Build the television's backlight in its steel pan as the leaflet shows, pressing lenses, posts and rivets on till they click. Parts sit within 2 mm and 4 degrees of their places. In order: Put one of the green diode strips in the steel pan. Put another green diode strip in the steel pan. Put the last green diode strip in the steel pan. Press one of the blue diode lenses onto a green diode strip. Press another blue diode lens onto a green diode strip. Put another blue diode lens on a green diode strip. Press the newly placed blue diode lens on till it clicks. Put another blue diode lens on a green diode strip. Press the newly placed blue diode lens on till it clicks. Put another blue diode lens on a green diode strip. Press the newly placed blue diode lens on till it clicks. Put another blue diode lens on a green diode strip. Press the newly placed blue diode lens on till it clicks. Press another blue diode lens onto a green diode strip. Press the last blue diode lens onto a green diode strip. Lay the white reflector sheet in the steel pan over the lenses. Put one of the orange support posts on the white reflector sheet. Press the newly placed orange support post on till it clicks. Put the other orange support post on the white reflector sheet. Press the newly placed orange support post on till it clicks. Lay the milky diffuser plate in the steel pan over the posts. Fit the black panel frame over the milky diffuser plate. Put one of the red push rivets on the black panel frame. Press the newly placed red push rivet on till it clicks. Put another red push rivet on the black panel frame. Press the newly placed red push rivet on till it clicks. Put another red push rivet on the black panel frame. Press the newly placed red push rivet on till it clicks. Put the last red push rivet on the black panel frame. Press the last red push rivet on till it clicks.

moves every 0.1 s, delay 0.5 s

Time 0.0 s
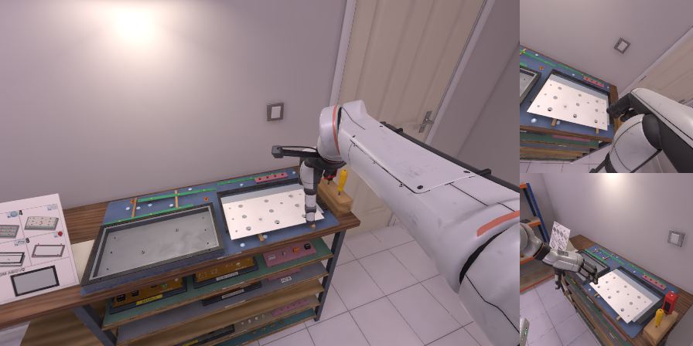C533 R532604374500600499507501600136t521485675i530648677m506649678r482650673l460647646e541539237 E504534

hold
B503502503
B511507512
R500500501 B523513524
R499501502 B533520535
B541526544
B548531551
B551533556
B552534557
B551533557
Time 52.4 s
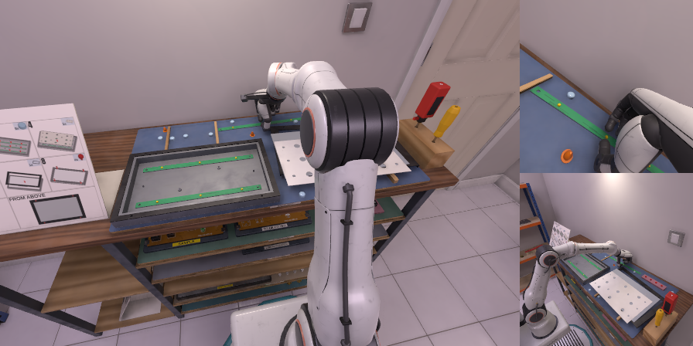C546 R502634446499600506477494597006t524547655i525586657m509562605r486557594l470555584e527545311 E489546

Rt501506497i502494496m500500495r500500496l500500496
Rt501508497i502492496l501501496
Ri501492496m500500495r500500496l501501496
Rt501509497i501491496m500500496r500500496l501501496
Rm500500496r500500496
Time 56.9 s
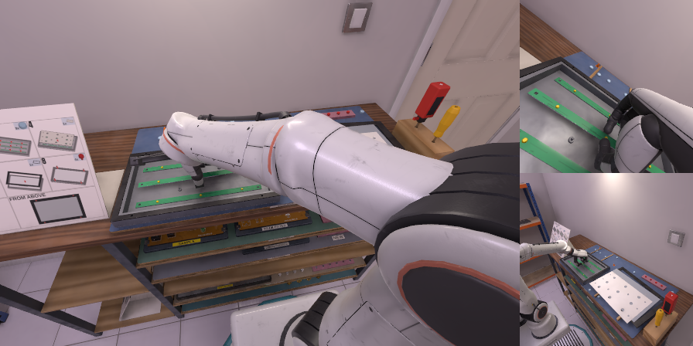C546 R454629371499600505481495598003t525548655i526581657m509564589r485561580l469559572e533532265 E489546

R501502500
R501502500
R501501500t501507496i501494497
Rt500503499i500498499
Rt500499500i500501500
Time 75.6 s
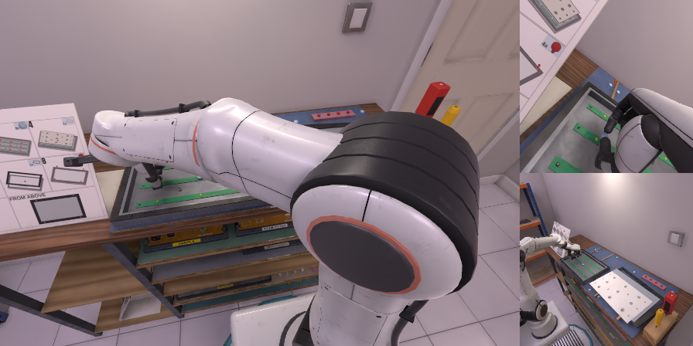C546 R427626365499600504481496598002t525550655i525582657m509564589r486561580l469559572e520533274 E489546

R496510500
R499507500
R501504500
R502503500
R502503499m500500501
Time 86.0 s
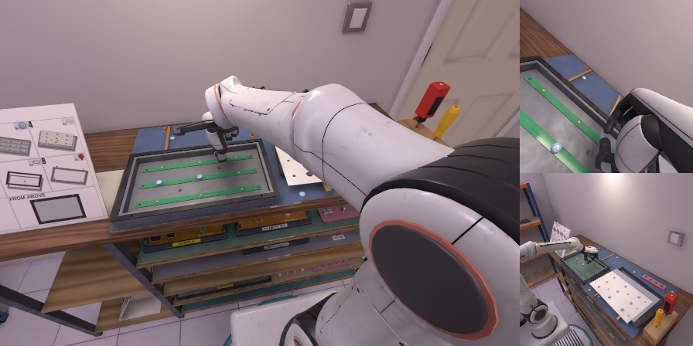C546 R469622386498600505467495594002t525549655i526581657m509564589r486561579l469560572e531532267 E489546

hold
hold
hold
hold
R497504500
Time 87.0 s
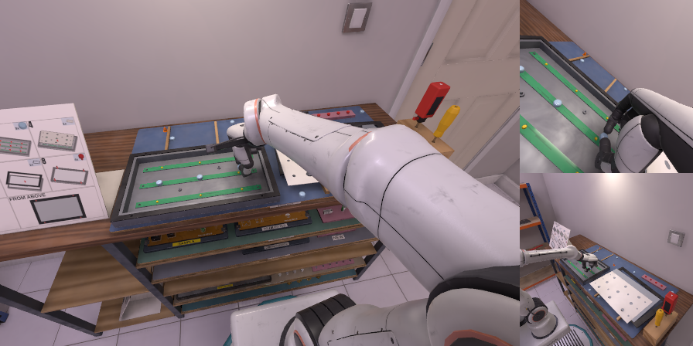C546 R485626377499600504467496594002t525549655i526581657m509564589r486561579l469560572e537534252 E489546

R500502500
hold
hold
hold
Rt500504499i500497499
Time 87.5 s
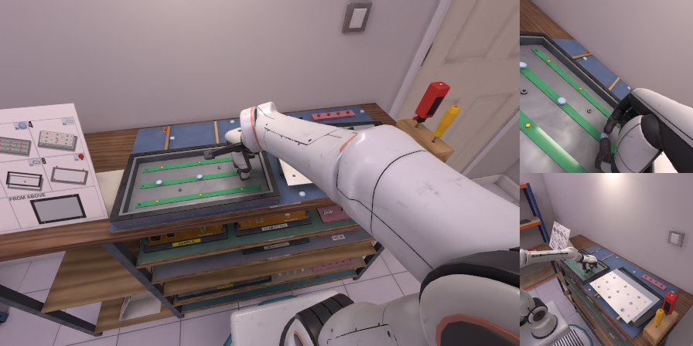C546 R484630377499600504467496594002t525549655i526581657m509564589r486561579l469560572e536533254 E489546

Rt500501500i500499500
Rt500499500i500501500
Rt500498500i500502500
Rt500497500i500503500
Rt500496500i499506500m500498507r500499502l500499502
Rt500498499i499505499m500499508r500497509l501497508
Rm500500508r500498506l501498505
Rm500500508r500499504l501498508
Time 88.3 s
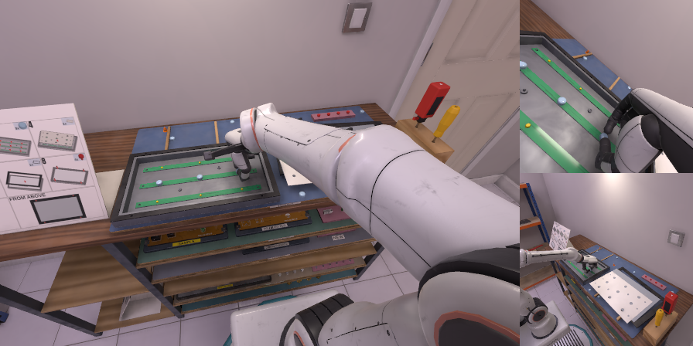C546 R484630377499600504467496594002t524549655i526581657m509564589r486561579l469560572e536533254 E489546

Rm500499507r500497505l501499506
R501499500t500500501m500498505
R501497500i500499500m499500503r500498504
R501496498r500501502l500500501
R502496495r500501502
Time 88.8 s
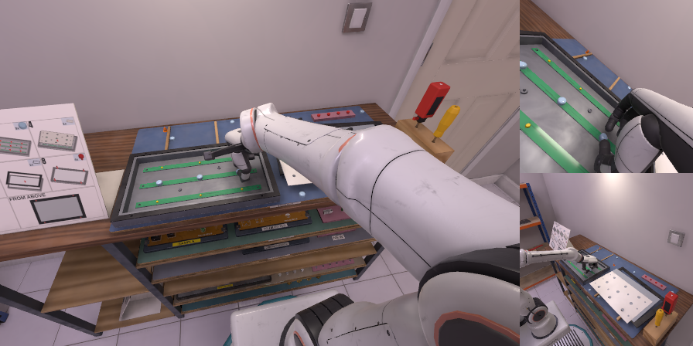C546 R484630377499600504467496594009t524546654i525588657m509563597r486558586l469557578e536533254 E489546

R504497491m500500501
R506499487r500501501
R505501488
R503504494
R501506499
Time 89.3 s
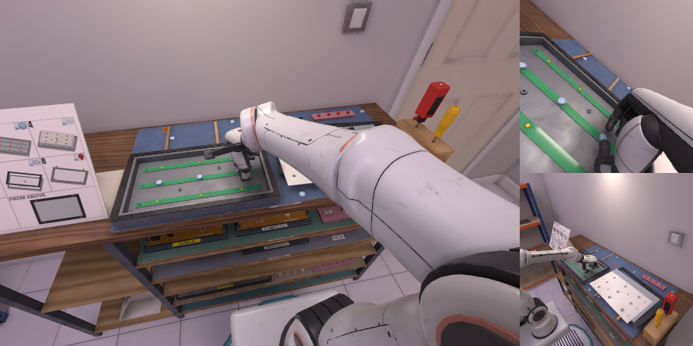C546 R484629377499600504467496594008t524545655i525588657m509562604r486556592l470556584e537533253 E489546

R500507500
R501509499
R501511499
R501511499
R501511498i499502504
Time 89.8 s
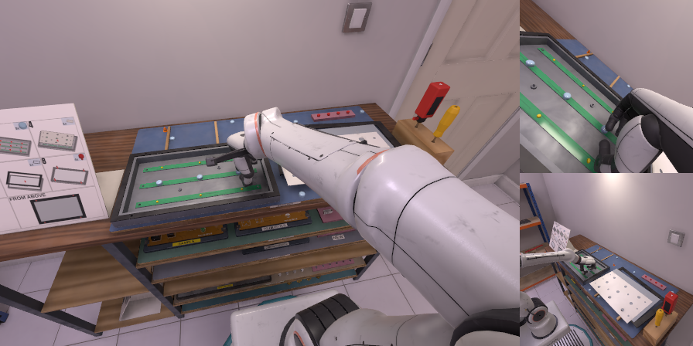C546 R486630372499600504467496594008t524545655i525588657m509561605r486557593l470556584e539535248 E489546

R501509497
R501505497i499504505
R501501498i499504505
R501497498i499504505
R501496499
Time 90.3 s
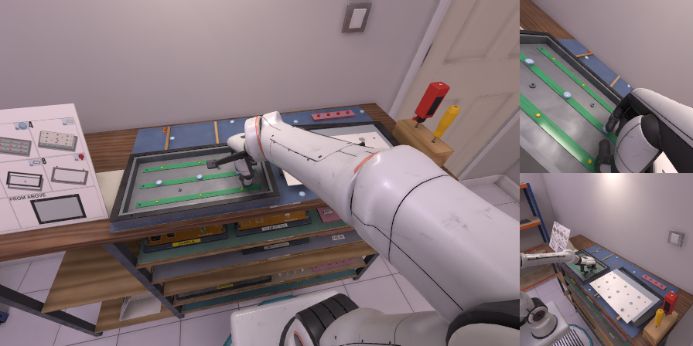C546 R485631373498600505467494594007t524545655i526586654m509561605r486557593l470556584e538534249 E489546

hold
hold
Ri499501500
Ri499500499
R503495499500498500500
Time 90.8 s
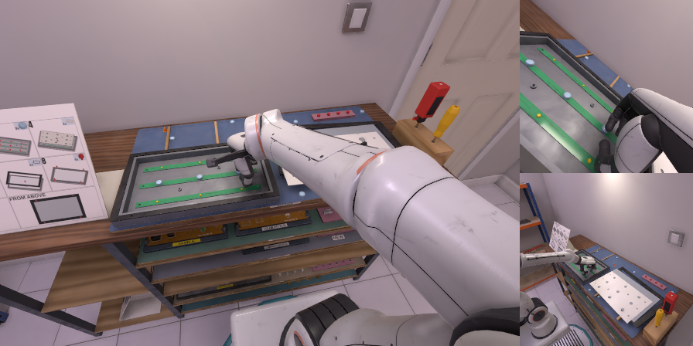C546 R486630372498600504467495594008t524546655i525588658m509562605r486557593l470556584e539535248 E489546

R509485498500494500500i500500499
R515481496500490500500i500499498
R518485494500487500500
R519491494499486500500i500499499
R521493494499484500500
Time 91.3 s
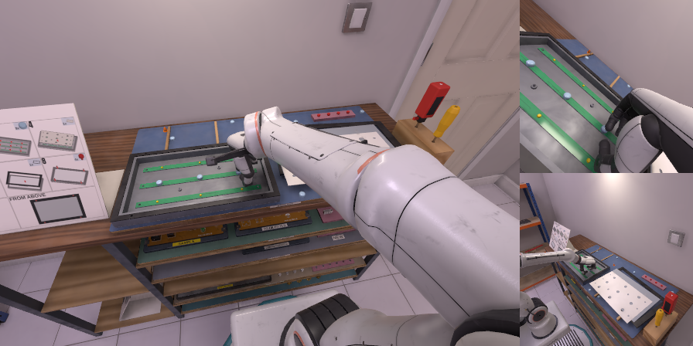C546 R486629372499600504467496594009t524545655i524589659m509562605r486557593l470556584e539535248 E489546

R523495493499483499500
R524496493500482499500
R524498493499482500500
R524500493499483500500
R524501493499483500500
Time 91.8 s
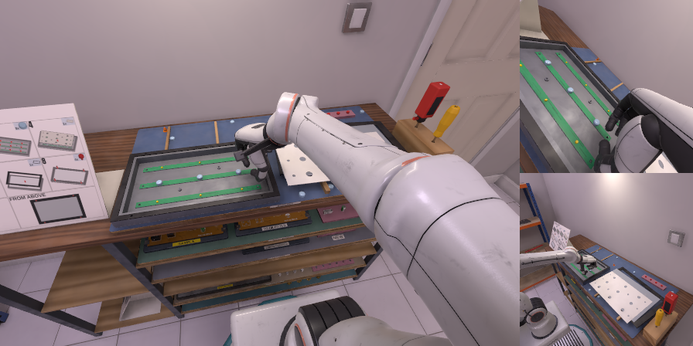C546 R494622369498600503447496584008t524545655i525588657m509562605r486557593l470556584e536536242 E489546

R524501493498482499500
R523501493498482499500
R523502493498483500500
R524503492498483500500
R524504492498482499500
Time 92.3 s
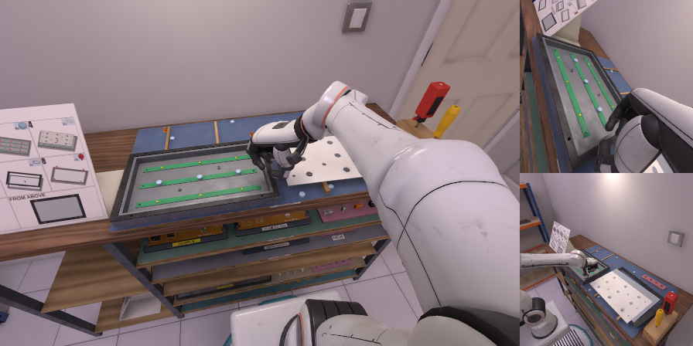C546 R507620365497600504422495562008t524545655i525588657m509562605r486557593l470556584e530535245 E489546

R524505493498482499500
R523508493498483499500
R521510493498484498500
R517514494498487498500
R512516496498492499500
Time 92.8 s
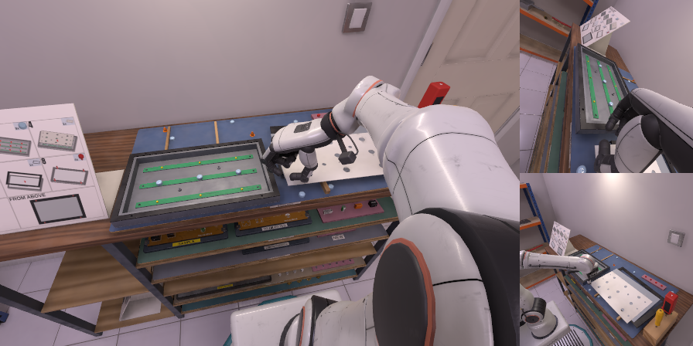C546 R519621361495600503406495533008t524545655i525588657m509562605r486557593l470556584e528533255 E489546

R506510498498496499500
hold
hold
R501500499500500500500
hold
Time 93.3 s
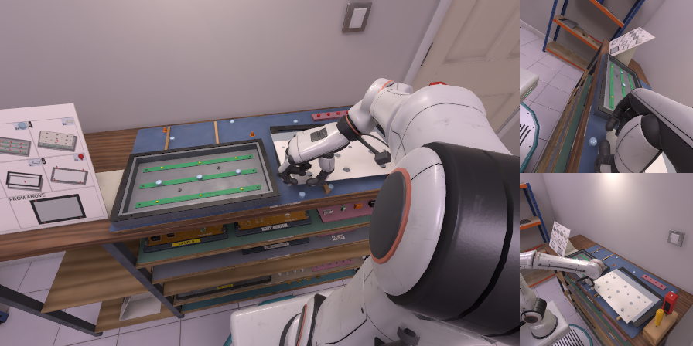C546 R529626358496600501400496505008t524545655i525588657m509562605r486557593l470556584e531532267 E489546

hold
hold
hold
R499500500
hold
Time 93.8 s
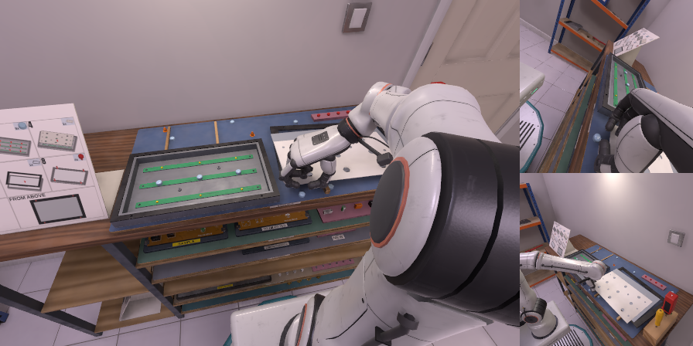C546 R530627357496600500400496503008t524545655i525588657m509562605r486557593l470556584e532532269 E489546

hold
R500501499
R499506497
R499511496
R499512496
R500510497
R500506498
R500503499
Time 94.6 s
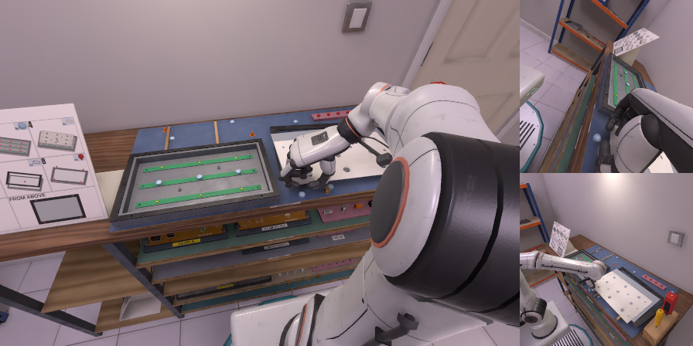C546 R530628357496600500400496503008t524545655i525588657m509562605r486557593l470556584e532532269 E489546

R500501500
hold
Rt500505500i500495500
hold
Ri501495500
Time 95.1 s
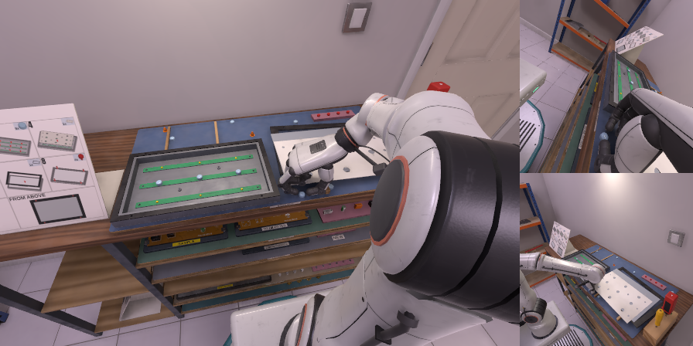C546 R530633356496600500400496503008t524545655i525588657m509562605r486557593l470556584e532532269 E489546

Rt500503500i501494500
Rt500500499i500498499
Rt501502498i501497498m500500497r499500497l501500497
Rm500500495r500500496
Rt501504498i501496498r500500496l501501496
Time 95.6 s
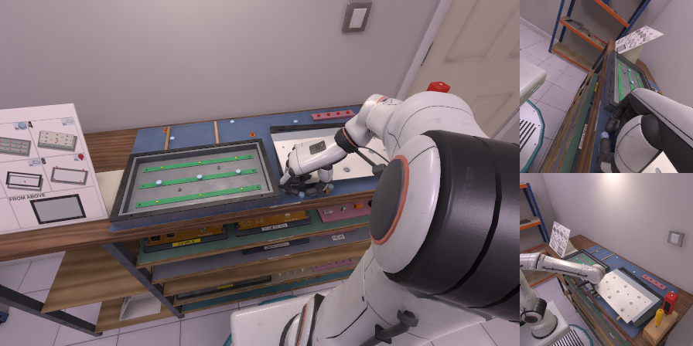C546 R530633356496600500400496503002t524549655i525585657m509561605r486557593l470556584e532532270 E489546

Ri500496499m500500495r500500496l500501496
Rm500500496r500501496
Rm500500496l500501497
R500499500m500501497r500501497
R500496500r499502498
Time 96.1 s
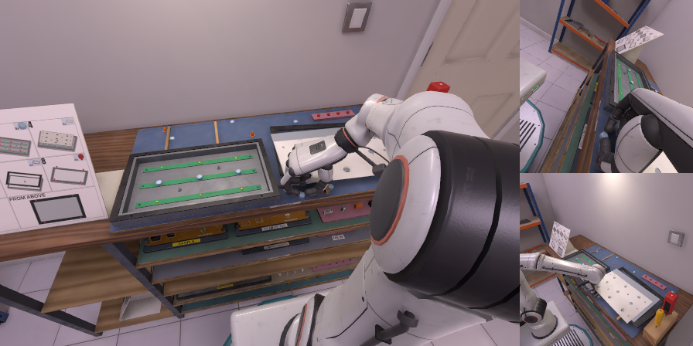C546 R530633356496600500400496503001t525550654i526583656m509562601r486557590l470556582e532532270 E489546

R499489500t500504499
R496481500t500505499i500496499m500500499r499501499l500500499
R486475501i501496498m500500497r500501497l500501498
R473474503t501505498i501495498m500501496l500501497
R462479504
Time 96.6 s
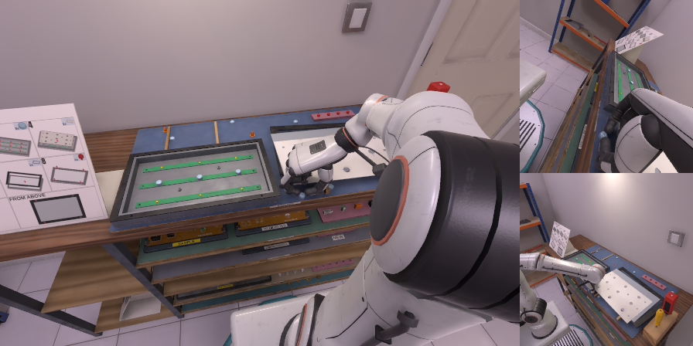C546 R530633356496600500400496503001t525550654i526581657m509562595r486558585l470558577e532532269 E489546

R455487506t501506497i501494497m500501498r500501497l501501498
R453494506t501507497m500500498
R451498506
R453502506m500500499r499501499l500500499
R454507506
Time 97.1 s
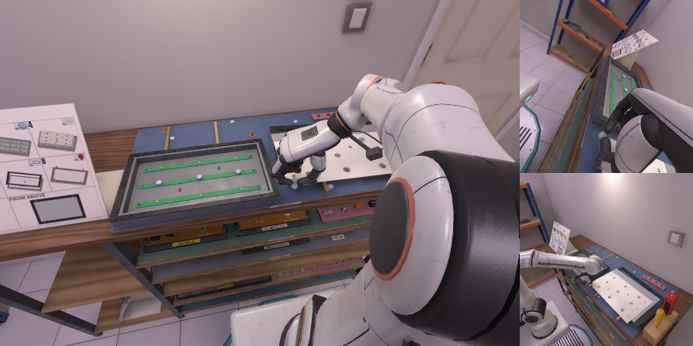C546 R521622357497600500400497503001t525551655i526582657m509563591r486560582l469559574e531532265 E489546

R462511505
R474515503
R487513501
R496507500
hold
